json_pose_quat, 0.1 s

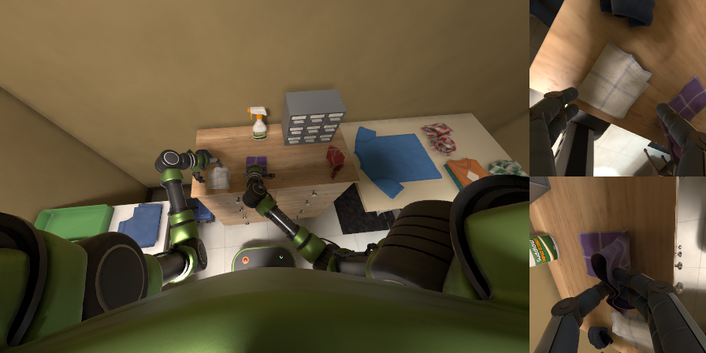R 507 7 252, 51 -2 -86, -86 4 -51, 0, tips 0 -9 146, 12 2 147, -12 2 147. L 529 225 255, 12 -18 -98, 52 -82 22, 98, tips 0 58 145, 12 -57 146, -12 -57 147. Base. Camera 96 -4 1015, 45 -4 -89, -8 -100 0
{"right": {"position": [0.507, 0.007, 0.252], "rotation": [0.183, -0.667, 0.697, -0.190], "gripper": 0.000, "thumb": [0.000, -0.009, 0.146], "index": [0.012, 0.002, 0.147], "middle": [-0.012, 0.002, 0.147]}, "left": {"position": [0.529, 0.225, 0.255], "rotation": [0.105, 0.955, 0.277, 0.030], "gripper": 0.098, "thumb": [0.000, 0.058, 0.145], "index": [0.012, -0.057, 0.146], "middle": [-0.012, -0.057, 0.147]}, "base": [0.000, 0.000, 0.000]}

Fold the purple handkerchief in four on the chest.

{"right": {"position": [0.532, 0.007, 0.263], "rotation": [0.118, -0.682, 0.711, -0.124], "thumb": [0.000, 0.014, 0.133], "index": [0.012, -0.015, 0.137], "middle": [-0.012, -0.015, 0.137]}, "left": {"gripper": 0.097, "thumb": [0.000, 0.058, 0.146], "index": [0.012, -0.057, 0.147]}}
